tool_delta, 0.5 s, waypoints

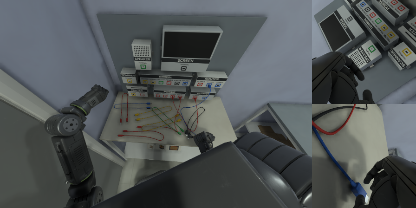R 350 731 239, 27 94 -22, 64 -1 77, 13, tips 14 21 90, 15 57 92, 5 37 62, -8 34 55, -18 33 50. L -272 339 345, -42 17 89, -91 0 -42, 10, tips 14 -23 90, 14 -56 91, 6 -36 62, -8 -33 55, -18 -33 50. Base. Head -22 52. Camera 1594, 0 79 61, 100 0 0

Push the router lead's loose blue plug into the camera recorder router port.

R505500512500500500501m500500500r500500499l500500500 L500500500500500500501t500500500i500500500m500500500r500500500l501500499 B500500500
